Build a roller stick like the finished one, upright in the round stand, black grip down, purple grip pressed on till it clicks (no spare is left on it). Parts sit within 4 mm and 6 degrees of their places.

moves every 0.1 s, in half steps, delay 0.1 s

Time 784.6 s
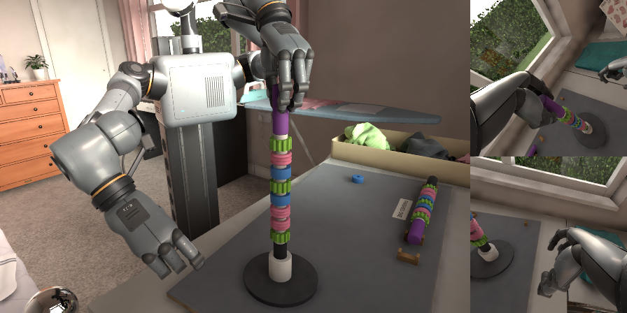C520 R475577349528591531560509420029t517514608i527578609m506544574r487540567e411548434 L517523379498600498465501594028t516477623i525432625m506433624r486458557e541512481

Lr500502507
L503500500500502500500t500504500r500501505
L514500505t500501500r500500503
L530500511r500500502
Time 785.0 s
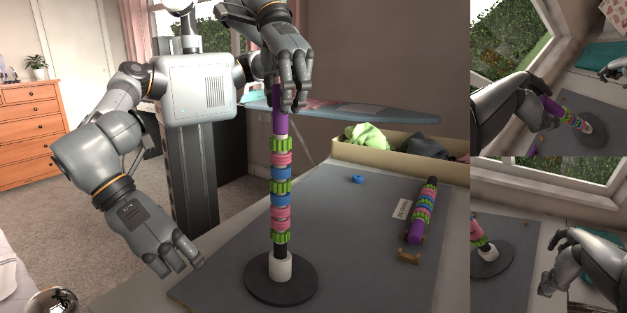C520 R475577349528591531560509420029t517514608i527578609m506544574r487540567e411548434 L518523379498600498467501594048t517486623i526421625m506421625r487460565e542512482

L555502522
L577502531
L584500545e571514540
L581500558
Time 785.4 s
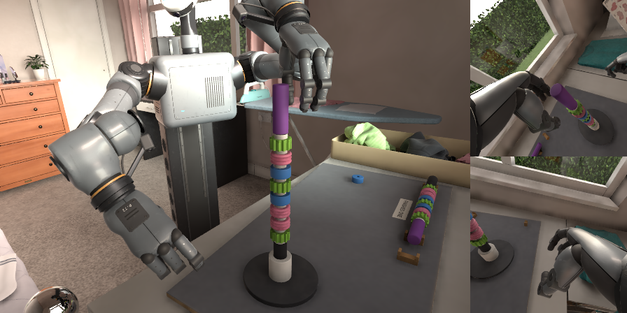C520 R475577349528591531560509420029t517514608i527578609m506544574r487540567e411548434 L531523385498600498467501594048t517486623i526421625m506421625r487460566e554515488

L573500563
L564498562
L548498547
L530500528
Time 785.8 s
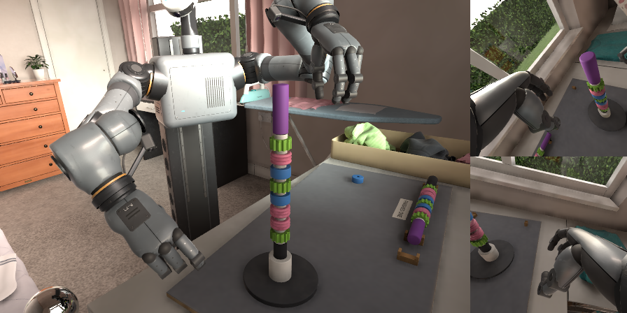C520 R476577349528591531560509420029t517514608i527578609m506544574r487540567e411548434 L547523398498600497466502594048t517486623i526421625m506421625r487460566e567520499

L514500512
L502500503
hold
hold
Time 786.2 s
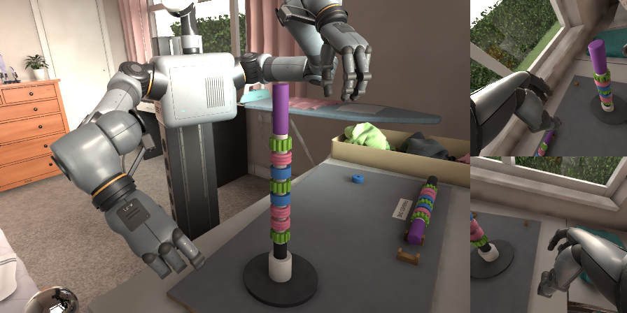C520 R475577349528591531560509420029t517514608i527578609m506544574r487540567e411548434 L550523400498600498467501594048t517486623i526421625m506421625r487460566e568520500

hold
hold
hold
hold
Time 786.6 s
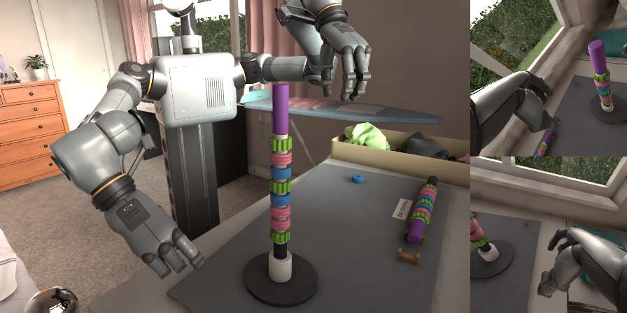C520 R475577349528591531560509420029t517514608i527578609m506544574r487540567e411548434 L550523400498600498467501594048t517486623i526421625m506421625r487460566e568520500

hold
hold
hold
hold
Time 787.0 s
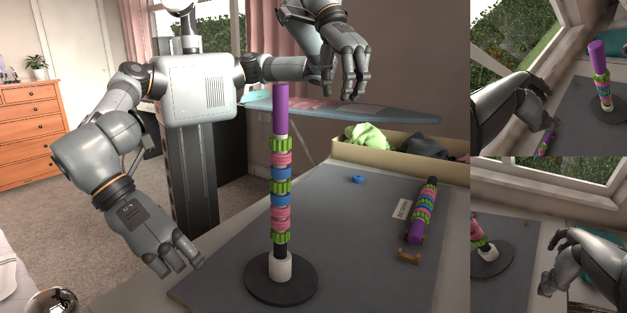C520 R475577349528591531560509420029t517514608i527578609m506544574r487540567e411548434 L549523400498600498467501594048t517486623i526421625m506421625r487460566e568520500

done
